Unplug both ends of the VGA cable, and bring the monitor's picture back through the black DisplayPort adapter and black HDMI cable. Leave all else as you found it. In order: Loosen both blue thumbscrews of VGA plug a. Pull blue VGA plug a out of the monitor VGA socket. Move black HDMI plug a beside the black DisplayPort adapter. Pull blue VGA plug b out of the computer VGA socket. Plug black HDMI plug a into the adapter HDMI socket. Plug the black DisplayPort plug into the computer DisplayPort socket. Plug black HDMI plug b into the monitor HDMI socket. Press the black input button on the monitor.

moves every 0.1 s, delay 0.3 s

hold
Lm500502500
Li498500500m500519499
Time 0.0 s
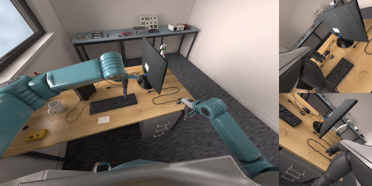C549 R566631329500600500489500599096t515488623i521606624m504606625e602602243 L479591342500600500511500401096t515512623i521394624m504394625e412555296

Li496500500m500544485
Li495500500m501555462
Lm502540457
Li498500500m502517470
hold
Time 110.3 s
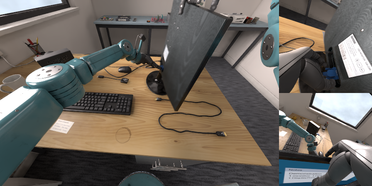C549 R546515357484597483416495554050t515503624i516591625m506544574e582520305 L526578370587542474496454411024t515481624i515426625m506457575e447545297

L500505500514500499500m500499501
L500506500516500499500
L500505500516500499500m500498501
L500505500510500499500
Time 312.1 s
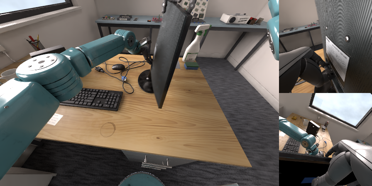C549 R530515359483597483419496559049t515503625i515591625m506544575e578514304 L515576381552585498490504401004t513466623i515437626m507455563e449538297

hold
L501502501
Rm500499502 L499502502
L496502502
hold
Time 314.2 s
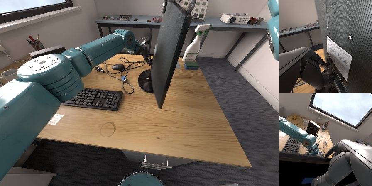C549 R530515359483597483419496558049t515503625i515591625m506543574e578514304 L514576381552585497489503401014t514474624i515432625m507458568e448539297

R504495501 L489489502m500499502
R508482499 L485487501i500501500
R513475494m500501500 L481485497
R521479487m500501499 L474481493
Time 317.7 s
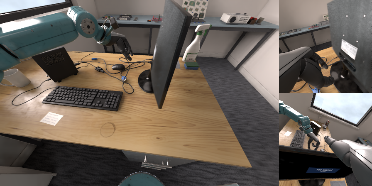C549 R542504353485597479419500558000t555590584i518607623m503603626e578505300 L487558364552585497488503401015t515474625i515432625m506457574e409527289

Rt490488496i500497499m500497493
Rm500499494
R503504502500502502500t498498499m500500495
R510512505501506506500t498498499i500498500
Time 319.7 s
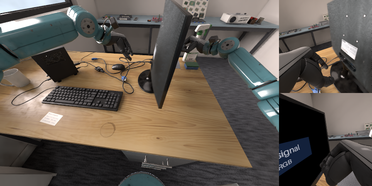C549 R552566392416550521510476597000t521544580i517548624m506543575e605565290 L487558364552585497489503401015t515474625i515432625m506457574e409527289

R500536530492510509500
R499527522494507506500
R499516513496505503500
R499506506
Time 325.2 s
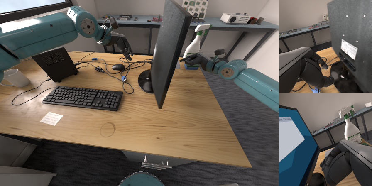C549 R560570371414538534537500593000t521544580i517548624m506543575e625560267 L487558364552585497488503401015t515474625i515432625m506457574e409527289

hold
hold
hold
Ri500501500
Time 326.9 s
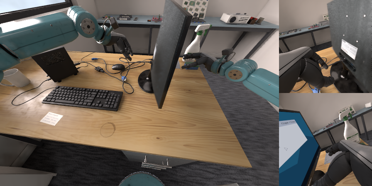C549 R560568368413537533536500593096t515488623i521606624m504606625e627558265 L487558364552585497488503401015t515474625i515432625m506457574e409527289

R520486479 L487490478t500518500i500483500
R520487480 L487489477t500518500i500483500
R517489483 L487489476t500518499i500483499
R511493489 L488490479t500516498i500485498
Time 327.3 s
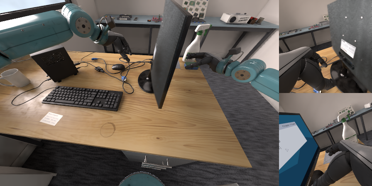C549 R565565363414537534536500593096t515488623i521606624m504606625e631550257 L484556358552585497489503401035t515487625i515418626m506457574e402526285

L490493484
L494496490
hold
hold
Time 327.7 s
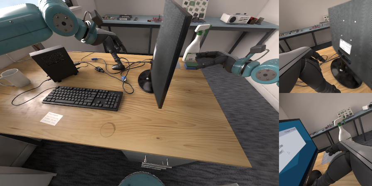C549 R571561357414537534536500593096t515488623i521606624m504606625e634542252 L479552349552585497489503401068t515509624i515397624m506457574e395524279

hold
hold
L500500500
hold
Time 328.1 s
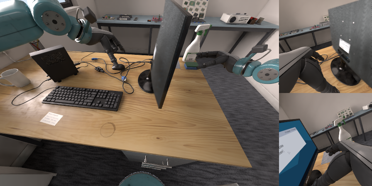C549 R571561357413537533536500593096t515488623i521606624m504606625e634542252 L478551347552585497489503401071t515512623i515395624m506457574e394524279

hold
hold
hold
hold
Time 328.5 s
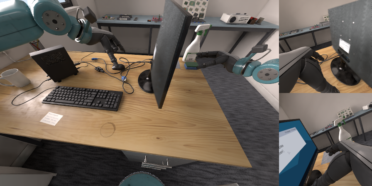C549 R571561357413537533536500593096t515488623i521606624m504606625e634542252 L478551347552585497488503401071t515512623i515395624m506457574e394524279

hold
hold
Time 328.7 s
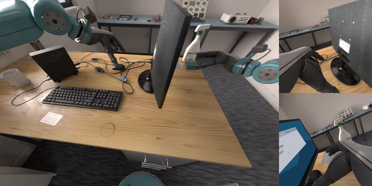C549 R571561357413537533536500593096t515488623i521606624m504606625e634542252 L478551347552585497488503401071t515512623i515395624m506457574e394524279

hold
hold
hold
hold
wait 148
done
